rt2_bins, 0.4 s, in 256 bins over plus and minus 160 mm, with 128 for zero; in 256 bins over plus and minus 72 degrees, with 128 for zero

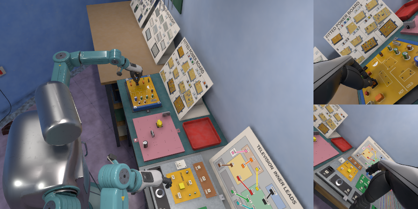R 402 -253 1120, 0 0 -100, 100 0 0, 96, tips 15 -12 123, 21 106 124, 4 106 125. L 519 487 918, 6 0 -100, -100 -1 -6, 0, tips 15 -38 125, 18 -48 125, 6 -44 68. Base. Camera 317 -536 1916, 20 61 -76, 96 -28 3

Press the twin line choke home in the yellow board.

0 128 128 128 128 128 128 0 128 128 128 128 128 128 128 128 128 128 124 142 128 128 125 255 128 135 129 127 120 130 128 128 129 128 128 128
